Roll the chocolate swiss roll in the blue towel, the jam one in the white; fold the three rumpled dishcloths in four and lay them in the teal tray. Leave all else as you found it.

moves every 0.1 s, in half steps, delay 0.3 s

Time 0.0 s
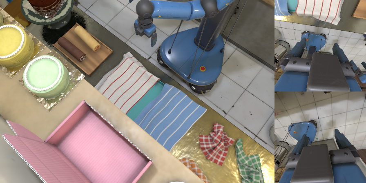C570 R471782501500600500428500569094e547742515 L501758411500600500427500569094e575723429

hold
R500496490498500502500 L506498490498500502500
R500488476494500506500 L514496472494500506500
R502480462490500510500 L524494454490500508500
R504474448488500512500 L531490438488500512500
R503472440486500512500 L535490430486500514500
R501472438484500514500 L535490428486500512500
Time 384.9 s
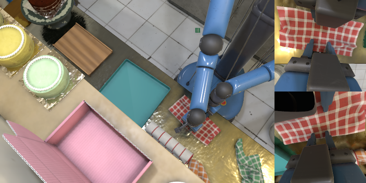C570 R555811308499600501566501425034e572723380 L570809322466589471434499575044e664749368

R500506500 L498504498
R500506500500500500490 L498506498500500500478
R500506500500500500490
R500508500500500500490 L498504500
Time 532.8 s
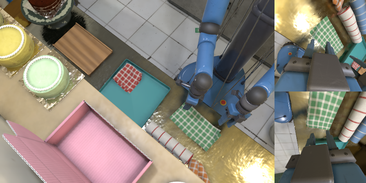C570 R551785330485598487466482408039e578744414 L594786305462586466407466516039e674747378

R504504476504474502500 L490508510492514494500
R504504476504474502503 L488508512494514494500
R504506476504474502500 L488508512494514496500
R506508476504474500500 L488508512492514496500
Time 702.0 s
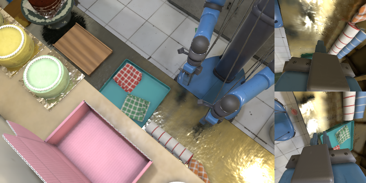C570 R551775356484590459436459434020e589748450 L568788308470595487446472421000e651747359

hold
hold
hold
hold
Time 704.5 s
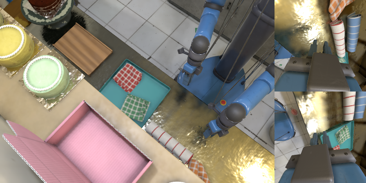C570 R551775356484590459436459434020e589748450 L573783291473593477408468477024e648746355

L502500466486526494504
L502500466486528494500
L502504466488528492505
L500506464488526492500
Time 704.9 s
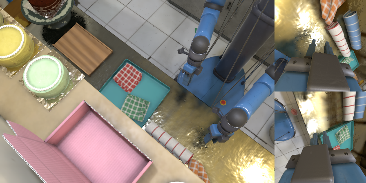C570 R551775356484590459436459434020e589748450 L574783283473592473404472500032e647746352

L498508462486526494504
L498512460486526494500
L498514460486526492505
L496516460486528494500
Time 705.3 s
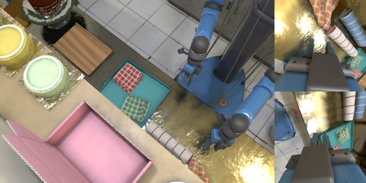C570 R551775356484590459436459434020e589748450 L574783276472591470405478523041e645745349

L496518458488528494505
L496520458488526492500
L494518456486526494503
L494520460488524494500
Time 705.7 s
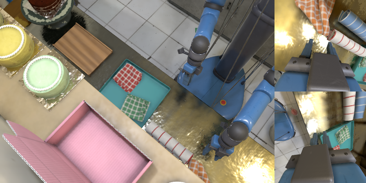C570 R551775356484590459436459434020e589748450 L573787267469589466411486544050e644744345

L494518464490522494500
L496514472492518496500
L498508480494512498500
L498504490496506498500
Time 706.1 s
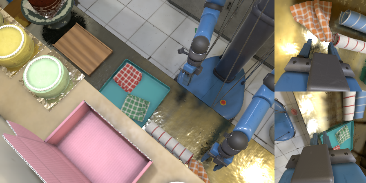C570 R551775356484590459436459434020e589748450 L572791257467588465421495562058e641741340

L500500498498502500503
hold
hold
hold
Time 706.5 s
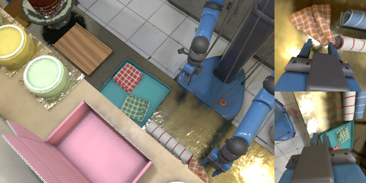C570 R551775356484590459436459434020e589748450 L571794252466587464428500569058e640740337

hold
hold
L494500492502500498500
L488502482
L484506474504500496500
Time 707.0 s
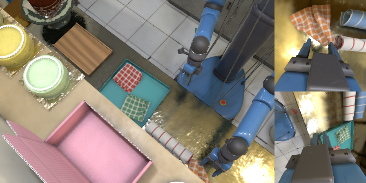C570 R551775356484590459436459434020e589748450 L571794253465587464428500569061e640740337

L482510470506500494500
L482514470506500494500
L484518474504500496500
L486518478504500496500
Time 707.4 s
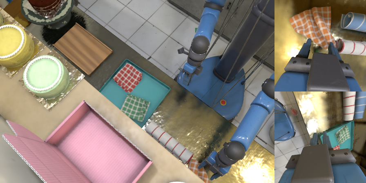C570 R551775356484590459436459434020e589748450 L568795248467588466428500569061e637737333

L488520482
L488524484
L490526488
L492520492
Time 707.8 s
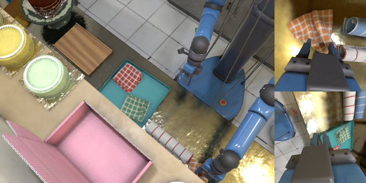C570 R551775356484590459436459434020e589748450 L564799242470590469428500570061e630730324

L496516496
L498508498500500500497
L500502500500500500509
hold
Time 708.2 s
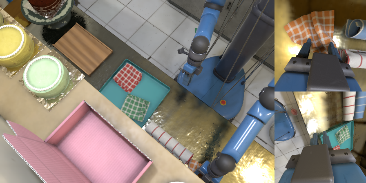C570 R551775356484590459436459434020e589748450 L562804240471591469428500569061e626724318

hold
hold
hold
hold
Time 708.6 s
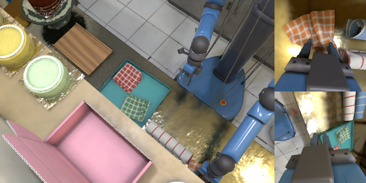C570 R551775356484590459436459434020e589748450 L562805240471591469428500569058e625723317

L500502500
L500504500
L500506500
L500508500
L500508500
L500508500
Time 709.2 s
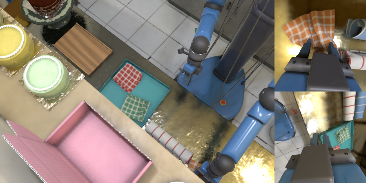C570 R551775356484590459436459434020e589748450 L562805240471591469428500569060e625723317

L500508500
L500508500
L500508500
L500508500
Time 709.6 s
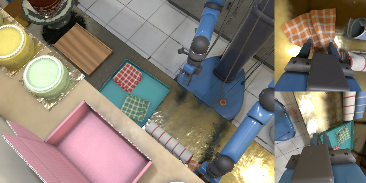C570 R551775356484590459436459434020e589748450 L562807240471590469428500569060e624721316

L500508500
L502508502
L502508502
L500500500
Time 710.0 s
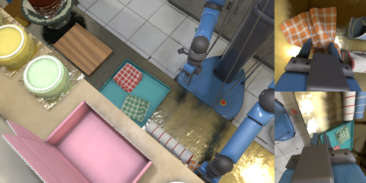C570 R551775356484590459436459434020e589748450 L562809240470590469428500569060e623719314

hold
hold
hold
hold
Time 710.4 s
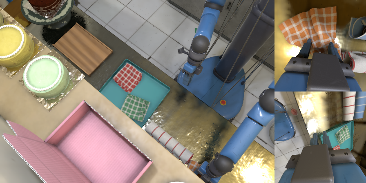C570 R551775356484590459437459434020e589748450 L562809240470590470428500570060e622718314

hold
L504502502
L512502504
L520504506
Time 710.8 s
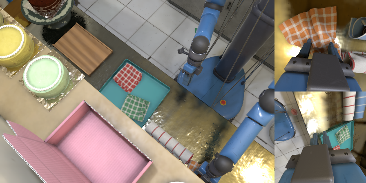C570 R551775356484590459436459434020e589748450 L562809240470590469428500570060e622719314

L530506510
L538508514
L540512518
L536514520500502498500
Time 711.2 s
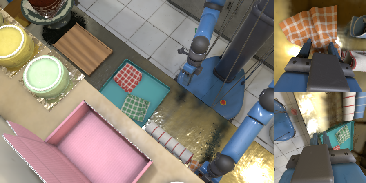C570 R551775356484590459436459434020e589748450 L564809240470590469428500570060e625722317

L534516524
L534520526502504496500
L532522530502506496500
L532522534502508496500
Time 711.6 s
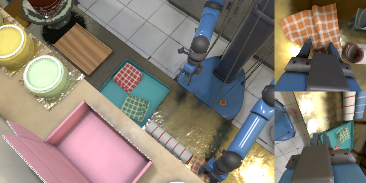C570 R551775357484590459437459434020e589748450 L571809244469590469428500570060e632731323

L532524538500510496500
L532526538500510496500
L532528538502508494500
L532528538502508494500
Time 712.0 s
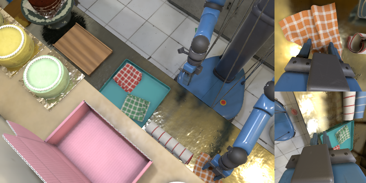C570 R551775357484590459436459434020e589748450 L577810249468590471431499572060e639737330

L532530540500510494500
L532530540500510494500
L530532540502510492500
L528532540502512492500
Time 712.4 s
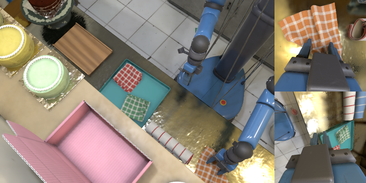C570 R551775357484590459437459434020e589748450 L582810256466590472435499576060e644741337

L526532544502514494500
L522532548500514494500
L518532552500514492500
L514530554500516492500
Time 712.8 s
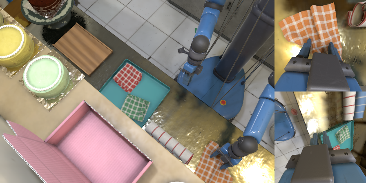C570 R551775357484590459437459434020e589748450 L587810263464590475441499581060e649744344

L508530554500516492500
L504528554500514492500
L502526550500514494500
L498524548500512494500
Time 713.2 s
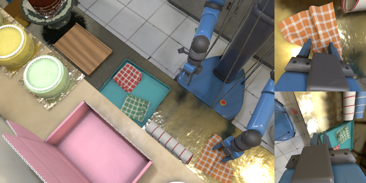C570 R551775357484590459437459434020e589748450 L590810272461590478449499586060e654747352

L496522548500512494500
L492520546500510496500
L488518546500510496500
L486514544500510496500
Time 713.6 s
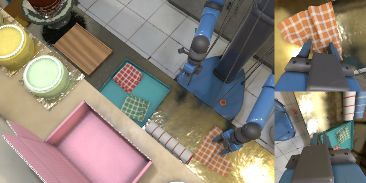C570 R551775357484590459437459434020e589748450 L590810281460590482457500590060e657748358

L486512540500508496500
L486510536500508496500
L486508528498506498500
L490506520498504498500
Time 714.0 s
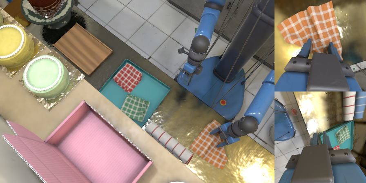C570 R551775357484590459437459434020e589748450 L587810290460590485464499593060e659748362

hold
hold
hold
R502504488 L502494502
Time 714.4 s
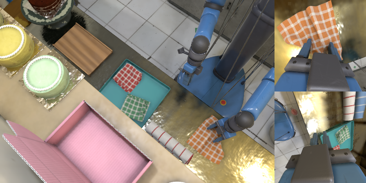C570 R551775356484590459436459434020e589748450 L584809296460591486468500595060e660748364

R506510474 L504478504
R508514460 L502466500
R510516452 L504460498500502500497
R510516450500500498500 L506464494500504498500
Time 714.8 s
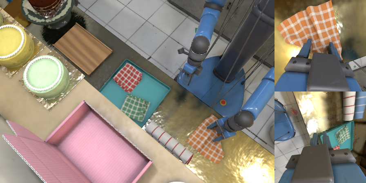C570 R551776355484590459436459434020e589748450 L585809296460591487468500595060e660748364

R510516450500500496503 L506474490498508496495
R510516448498498494500 L504480484496514494500
R510516446498496492504 L502480478494518490500
R508516448500496492500 L502482476494522488500
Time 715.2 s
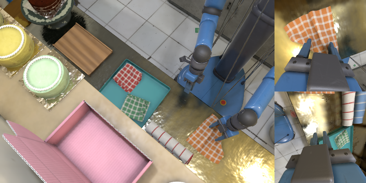C570 R553779346485590459436460434020e586749442 L586801296461591487469501595060e661748364

R508514448500498490500 L502486474494526486495
R508514448498498490500 L502488472492526484500
R508516448498496490500 L504490470492526484500
R508516450498496490500 L504494472494526486500
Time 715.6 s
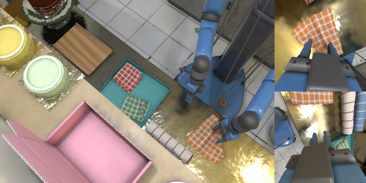C570 R555783334490591459436463433024e583748433 L586797292465593488483506598055e657748360

R506516450498498492504 L504498474494524488495
R506518450500498492500 L502500474494522488500
R506518450500498494505 L502502474494520488497
R504518450498498494500 L504504474494520490500
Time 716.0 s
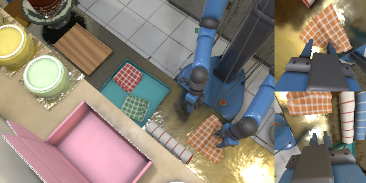C570 R557786322498591458434467432024e580746423 L587795285474596489504512599050e652747354

R504520450498498494500 L504506472494518490500
R504520450 L504508472494518490500
R504520450500500496503 L502510472494520490495
R504520450498500494500 L502514472496520488500
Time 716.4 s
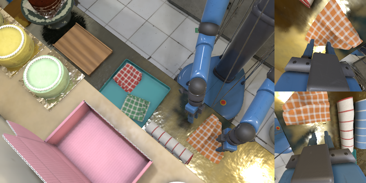C570 R558791311504590458434470431029e577743413 L587795280480597489521515596042e648745349

R504520452498498496500 L502516472494518490500
R502520456500498496500 L502516474494516492500
R500518460 L504516476496514492497
R500514470498500498500 L502514482498512494500
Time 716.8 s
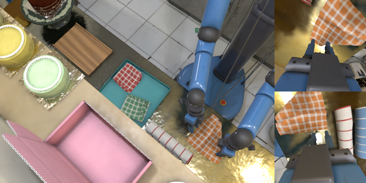C570 R558795300507590457433473431032e575738402 L588798273487598487537517591037e645743344

R502508480498500498503 L502510488498508496500
R500504490 L502504494
R500500498
L500498500498500500500
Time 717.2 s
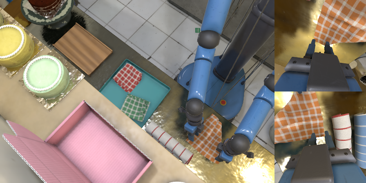C570 R559800291510590457433474430032e573733392 L588801268491599486548517586034e642742340

hold
hold
hold
R500500500504506494500 L498502500504498498500
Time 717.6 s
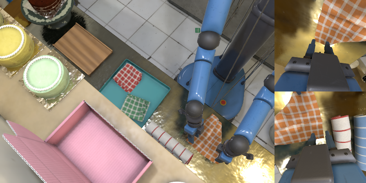C570 R559800289510589456433474431035e572731391 L589802267491598485549517585034e642741339

R502502500508514488500 L498504500508498496500
R502504498510522484500 L498506500512496494500
R502508500512526480500 L500510500514496492500
R500508498510524482500 L498510498512496492500
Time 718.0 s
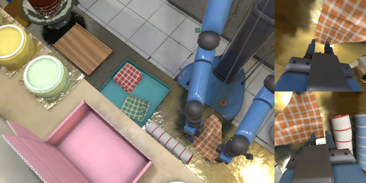C570 R559800289512590458430477432035e572731390 L588802267493599487549515586034e641741339

R502512500510520484500 L498512500512496494500
R502512500508516488500 L500512500508496496500
R500512500506512490500 L500512500506498498500
R500514502 L500514500
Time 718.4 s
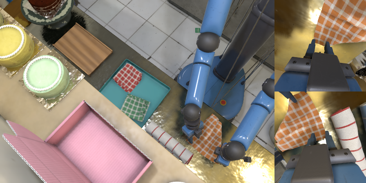C570 R559802289517591462417493445035e570727386 L588805267498600496547504588034e637738333

R500514500 L500516500
R500516500500500500500 L500518502
R500516500 L500516500
R500514502 L500512500
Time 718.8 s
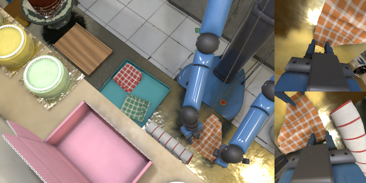C570 R559805289520591465413500451035e568724382 L588808267500600500546500589034e635735330

R500510500 L500508500
R500506500
hold
hold
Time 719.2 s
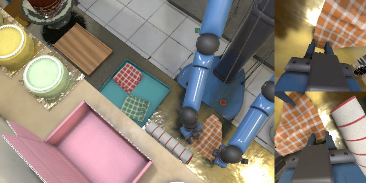C570 R559809289520591465413500451035e568721380 L588811267500600500546500589034e635735329

hold
R502502500 L500504500
R502504500 L500506500
R502504498 L500506500
R500504496 L502508500
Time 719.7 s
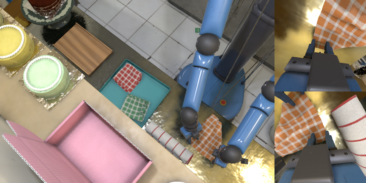C570 R559809289520591464413500451035e567720379 L588811267500600500546500589034e635735329

R502506498
R500506498
R500506496500500500497
R502506498500500500490 L500506500500500498490
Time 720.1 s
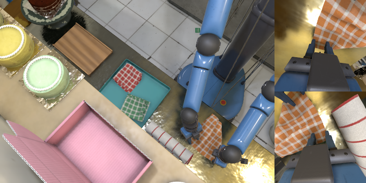C570 R560810289520591464413500451035e567718377 L588812267500600500546500589034e634735329

L500508500500500498490
R502508502502500500490 L500508500500500500490
R500508502502500500492
hold
